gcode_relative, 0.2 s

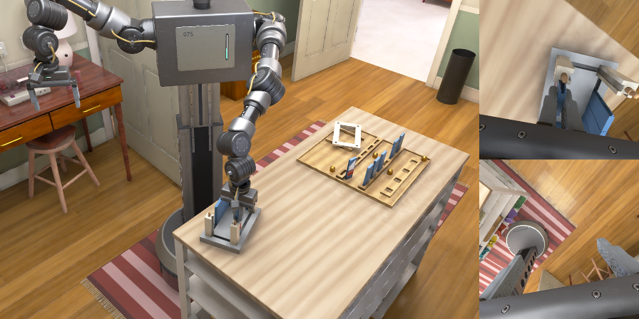R 344 -506 445, 0 0 -100, 0 -100 0, 110. L 621 24 125, 0 1 -100, -57 -82 0, 8. Base. Camera 1608 -226 1141, -77 19 -61, 22 98 3

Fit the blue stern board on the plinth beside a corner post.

T2 G91 G1 X0.3 Y0.1 Z-13.6 A0.0 B0.0 C0.0 S0.3
